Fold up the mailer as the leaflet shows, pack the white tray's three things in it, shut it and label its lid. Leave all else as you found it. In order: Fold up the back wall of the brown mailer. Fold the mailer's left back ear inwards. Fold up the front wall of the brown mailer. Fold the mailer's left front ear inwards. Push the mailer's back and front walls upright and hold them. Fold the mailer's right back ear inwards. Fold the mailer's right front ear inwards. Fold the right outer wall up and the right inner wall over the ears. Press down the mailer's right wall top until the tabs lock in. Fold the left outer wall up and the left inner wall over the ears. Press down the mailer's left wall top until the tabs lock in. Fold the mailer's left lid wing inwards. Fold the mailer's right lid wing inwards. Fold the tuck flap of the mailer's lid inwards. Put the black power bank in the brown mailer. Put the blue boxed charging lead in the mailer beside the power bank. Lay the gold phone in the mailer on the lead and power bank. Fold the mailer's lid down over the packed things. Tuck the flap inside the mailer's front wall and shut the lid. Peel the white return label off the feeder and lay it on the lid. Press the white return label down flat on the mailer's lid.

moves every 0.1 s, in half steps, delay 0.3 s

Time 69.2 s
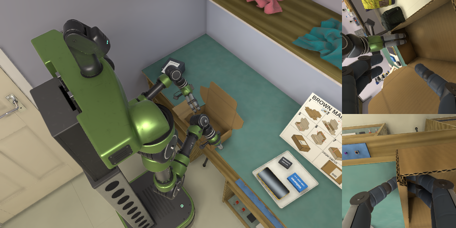C554 R529829430522595519441497581004t500494643i512515645m488515645e467777356 L507799468548547426515579559058t500538645i512463647m488463647e408777451

L557500444489488507500
L564502439489488507500
L569504433489488507500
L571504433490488508500
L566506436491490506500
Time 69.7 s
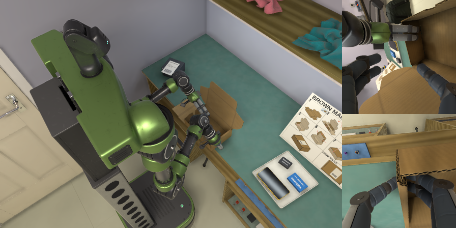C554 R529829430522595519441497581004t500494643i512515645m488515645e467777356 L519799456553543427503585552060t500539645i512462647m488462647e412776452

L561510441493492506500
L556514447495494503500
L552516449
L547516455
L540518460
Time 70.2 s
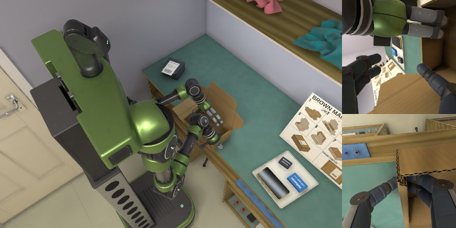C554 R529829430522595519441497581004t500494643i512515645m488516645e467777356 L533801443556541428495588546060t500539645i512462647m488462647e421775453

L527522473
L513526485
L503528495
L498528498
L498526500
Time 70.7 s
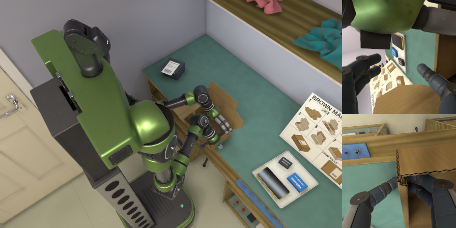C554 R529829430522596519441497581004t500494643i512515645m488516645e467777356 L542806435556541428495589546060t500539645i512462647m488462647e426774452

L498526500
hold
L497516497t500507501
Lt500511502
Lt500514502
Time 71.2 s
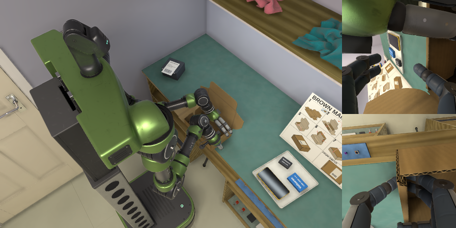C554 R529829430523595519441498581004t500494643i512515645m488516645e467777356 L542810436557541428495588546052t500531644i512462647m488462647e426774452

Lt500516502
Lt500517502
Lt500519501
R498502500 Lt500520501
Lt500521501
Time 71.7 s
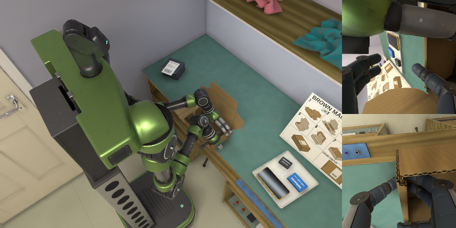C554 R529829430523595519441498581004t500494643i512515645m488516645e467777356 L542810436557541429495588547052t500531645i512462647m488462647e426774452

Lt500522500
Lt500523500
Lt500524500
Lt500524500
Lt500524499
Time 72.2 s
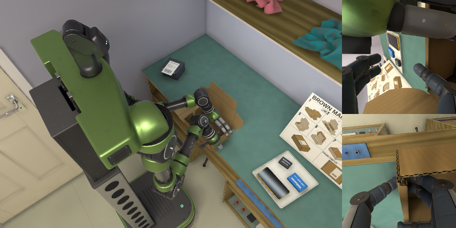C554 R529829430523595519441498581004t500494643i512516646m488516645e467777357 L542810436557541429495588547055t500534645i512462647m488462647e426774452

Lt500525499
Lt500525499
L498520498t500525499
L498526498t500526499
L498530498
L498534498t500527498
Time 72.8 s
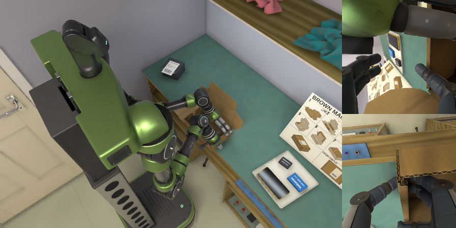C554 R529829430523595519441498581004t500494643i512516646m488516646e467777357 L542810435557542429495588547057t500536645i512462647m488462647e426774452

L498534498t500529498
hold
Lt500533498
Lt500534498
Lt500536498
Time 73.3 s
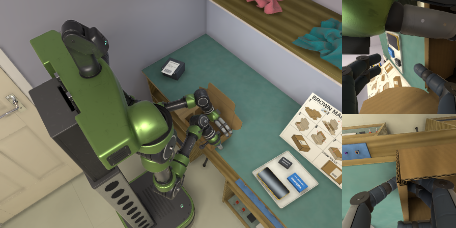C554 R529829430523595519441498581005t500494643i512516646m488516646e467777357 L542810436557542429495588547054t500533644i512462647m488462647e426774452

Lt500537498
L499520496t500538497
Rm500489496 L500502498t500539497
L498484498
L495472503
Rt500511495i500492497m500488495 L479470523
L454476549t500520496
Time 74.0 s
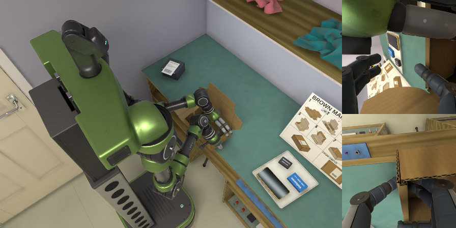C554 R529830430523595519441498581004t500495643i512516646m488516646e467777357 L542809435557542429495588547060t500539646i512462647m488462647e426774452

Rt500509496m500485494 L430482573t500511497
L418484582t500503499
Ri500495499 L431488567t500498500
Ri500495498m500481493 L461492537t500482502
Rt500510495i500492497m500485494 Lt500478502
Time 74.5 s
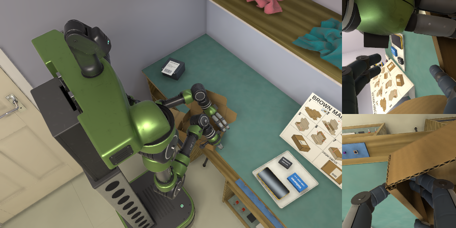C554 R529830430522596520441497580006t500495643i512515645m488522646e467777356 L535803443557540428495589546084t500563644i512462647m488462647e420775453

Lt500482501
Lt500490500
Rm500486495
Rt500505498i500496499m500493498 L477500515498496498500
Rt500499500i500501500m500501500 L444500541491492498500
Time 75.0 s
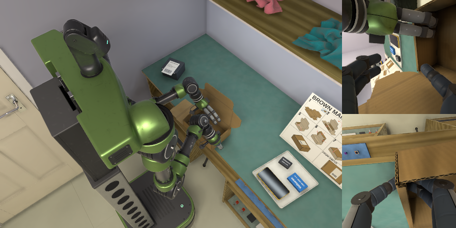C554 R529830430522596519441498581004t500495643i512516646m488518646e467777356 L528802450556541428495589546063t500542646i512462647m488462647e417776453

Rt500498500i500502500m500501500 L414500564485486495500
Rt500497500i500503500m500502500 L402500575480484494500
R500494498t500496500i500503500m500503500 L401500578480484494500
R501486496t500485501i500508500m500509500 L400500576481484496500
R503470493t500476502i500516500m500517500 L406502572483484496500
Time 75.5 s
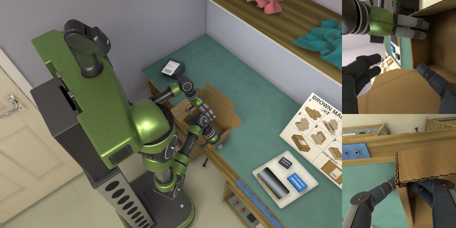C554 R529830430522596519441498581008t500494643i512518646m488520646e467777356 L518802458561535429494591540060t500539645i512462647m488462647e408777450

R506452490t500471502i500523500m500523500 L412502565485486495500
R506436490t500470501i500527500m500526500 L420506557485488495500
R505426493t500471500i500528500m500528500 L427510547487490497500
R491436506500490500500t500472500i500526500m500525500 L433516538487490497500
R473458525502474500500 L435522531489492496500
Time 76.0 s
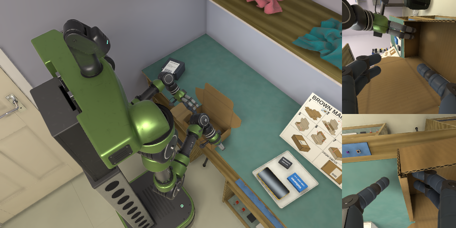C554 R530824429523596519441498581056t500466645i512538646m488540647e467777356 L498802474570523433493596527060t500539645i512462647m488462647e400777444

R457478538504462499500i500506499m500506499 L435528523487492497500
R450488544503456497500i500501500m500499500 L435534519489492496500
R450490544505454497500m500498500 L438536514489492498500
R452490543506452499500 L443536511491494498500
R454490543506452499500 L448536507491494498500
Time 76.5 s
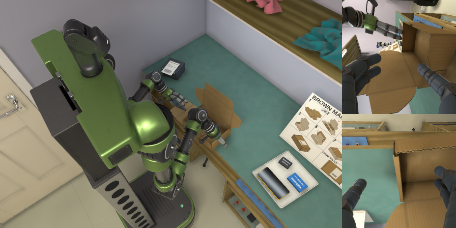C554 R525813433520595523429497571116t500434646i512566647m488568647e466777355 L483807482576515436494599516060t500539645i512462647m488462647e399776439

R458490542506452499500 L452536505491496498500
R460492540506454499500 L452534505491496498500
R465494537506456499500 L452534505491496498500
R475498536504460499500 L452534507491494498500
R491504533504466499500 L452534507491494498500
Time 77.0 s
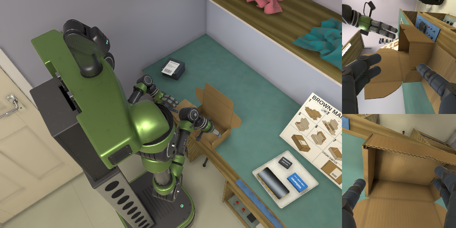C554 R515811443511594532409496541116t500433646i512566647m488566647e466777352 L471815484579509439496600509060t500539645i512462647m488462647e401776437

R507514531504474499500 L462526504
R523524528502482500500
R532532526502488500500
R536538523502492500500 L498502498500500500500
R535548517502494500500 L500500498
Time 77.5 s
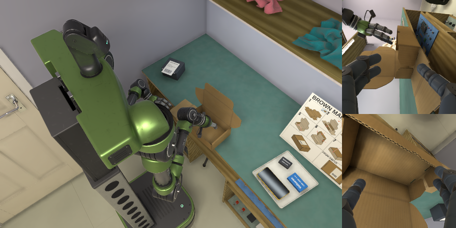C554 R512813451502593536401496516116t500433646i512566647m488566647e466777354 L462821486581504442497600502060t500539645i512462647m488462647e402776437

R529558510
R523564503
R518564500
R514556497
R510546498
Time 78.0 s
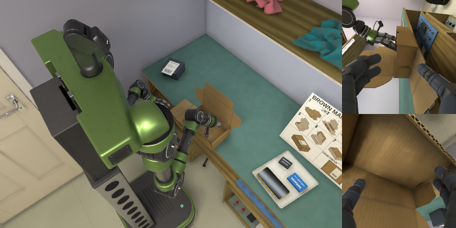C554 R520823455500593537401496510116t500433646i512566647m488566647e468777358 L461822486581504442497600502060t500539645i512462647m488462647e402776437

R507538496
R505532497
R503526495i500499500
R501526496t500499500
R501526496i500497501
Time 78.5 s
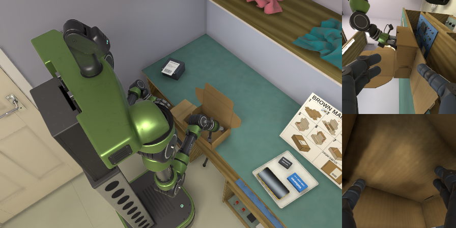C554 R523833456501593538401497510116t500433646i512568646m488566647e468777358 L461822486581504442497600502060t500539645i512462647m488462647e402776437

Ri500496501
hold
Rt500498500i500495502
Rt500497499i500494502
hold
Ri500493503 L505500503
Rt500497500
Ri500492503 L505502503
Rt500496500
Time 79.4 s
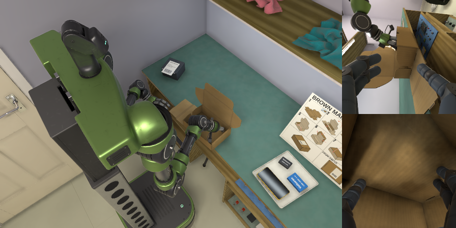C554 R523833456501592538401497510116t500434645i512569645m488566647e468777359 L461822486581503442497600502060t500539645i512462647m488462647e402776437

Ri500491503
hold
Rt500497499i500490503 L505502503
R503522495498506500500 L507522515498506498500
R503516497498510500500t500501500i500494502m500499500 L511546532497512497500
R505514497498516500500t500506502i500492502m500496501 L519556547497516497500
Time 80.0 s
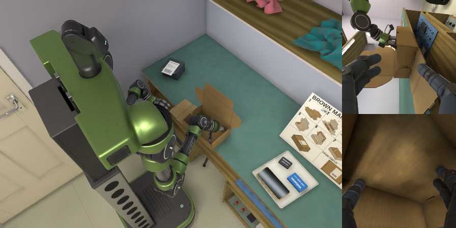C554 R523833456501592538401497510117t500433646i512568646m488566647e468777359 L461822486581503442497600502060t500539645i512462647m488462647e402776438

R506514499500518500500t500510502i500490502m500494501 L526552554497516497500
R503520497t500508502i500491502 L533532548
R499524494498510502500t500506501 L537510537500506500500
R496526493498506502500t500504501i500493502m500501500 L534484525
Rt500502501i500494502m500502500 L530464516500502502500
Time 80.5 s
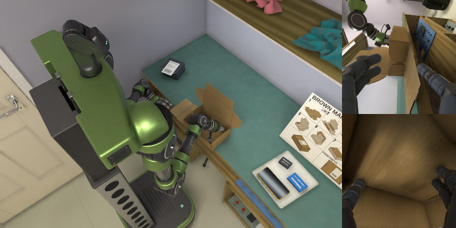C554 R524833456504592538402497517114t500434646i512569646m488562648e468777360 L465831494576500435500600500060t500539645i512462647m488462647e406776457

Rm500503500 L526438505500502500500
Rt500501501i500495502 L523420491500502500500
Rt500501500m500502499 L523410476
Ri500496502 L531408466
Rt500501500 L541416454t500499500
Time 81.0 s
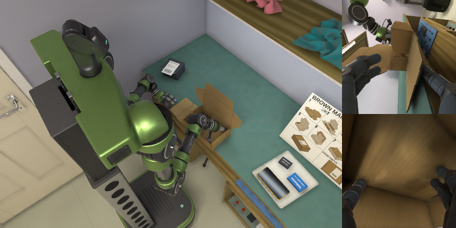C554 R524833456505592538402498519114t500434646i512569645m488563648e469777360 L471825499574500433500600500060t500540645i512462647m488462647e407776458

Rt500500501m500501500 L549428444
L553446435497502497500
L553464433495502495500t500499500
Ri500497501 L547488444490504490500
Rt500501500i500496501 L538510461487506487500
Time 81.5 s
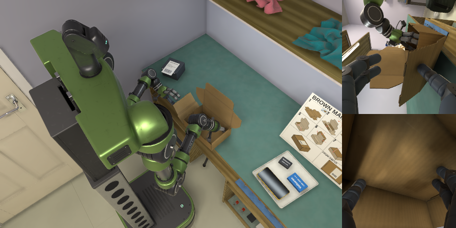C554 R524833456505592538402497518115t500434646i512568646m488565647e469777360 L479807490574501432500600501060t500540645i512462647m488462647e404777448

Rt500502500m500499500 L529534481489506488500
L524552497
Rt500501500i500496502 L520556506
L517550504502500502500
Rm500501500 L515534501510500510500t500502501
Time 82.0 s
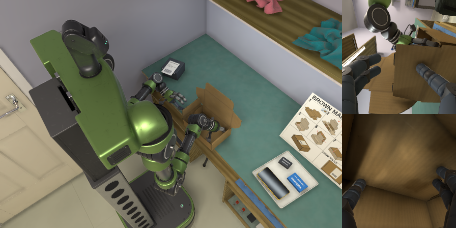C554 R524833456505592538402498519115t500434646i512569645m488564647e469777360 L488807481571490430507600494059t500538645i512462647m488462647e405777449

Ri500496502 L514518497519500520500
Rt500500501 L510504492527502529500t500503501
L511496487532502532500
L511492485534502531500
L509492486534502531500t500500499
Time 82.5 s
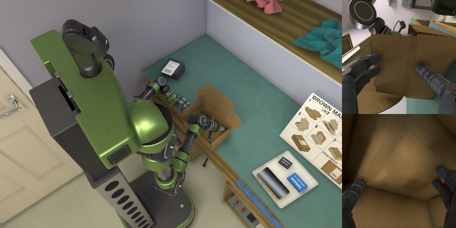C554 R524833456505592538402497519115t500434645i512569645m488565647e469777360 L491815481571500429500600500059t500538646i512462647m488462647e406777450

L509494486531502530500t500499499
L510496488531502530500
L511498485531504530500
L511500485531504530500
L511502485531504530500
